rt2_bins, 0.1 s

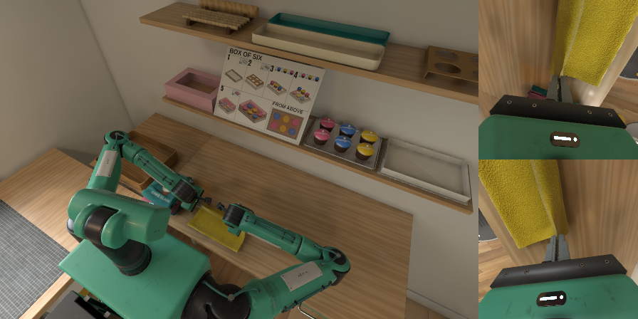R 434 -107 89, 32 0 -95, 95 -1 32, 4. L 434 128 90, 32 0 -95, -95 0 -32, 4. Base. Camera -5 -329 1091, 58 32 -75, 48 -88 0

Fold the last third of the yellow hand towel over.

0 122 128 124 129 126 128 252 121 127 124 128 124 128 253 128 128 128
